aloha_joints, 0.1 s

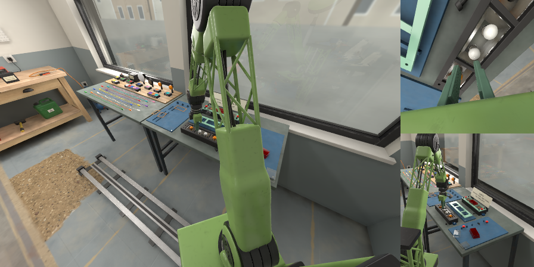R joints 0 30 120 0 29 90, 713 1 876, 0 0 -100, -100 0 0, 28. Torso joints 546. Base. Head -16 42. Camera 20 172 1474, 71 -20 -67, -28 -96 0
[0.000, 0.532, 2.103, 0.008, 0.509, 1.568, 0.27, 0.546, 0.000, 0.000, 0.000, -0.279, 0.735]

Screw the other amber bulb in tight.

[-0.008, 0.537, 2.091, 0.005, 0.517, 1.211, 0.27, 0.546, 0.000, 0.000, 0.000, -0.280, 0.735]
